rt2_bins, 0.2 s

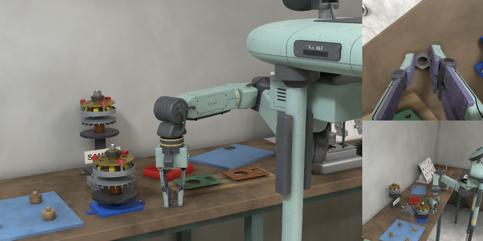R 500 199 821, 0 0 -100, 64 77 0, 21. Base. Camera -822 1003 1377, 83 -52 -21, -54 -84 -3

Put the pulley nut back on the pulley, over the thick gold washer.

0 128 128 134 128 128 128 234 128 128 128
